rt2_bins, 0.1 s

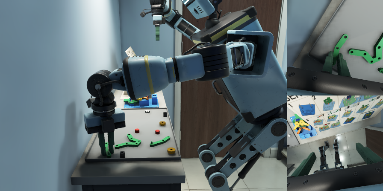R 397 -170 1145, 0 0 -100, 0 -100 0, 110. L 558 562 837, 0 0 -100, -89 -45 0, 13. Base. Camera 406 1185 1181, 6 -96 -27, -100 -5 -3

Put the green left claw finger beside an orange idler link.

0 128 128 128 128 128 128 0 128 128 128 128 128 128 254 128 128 128
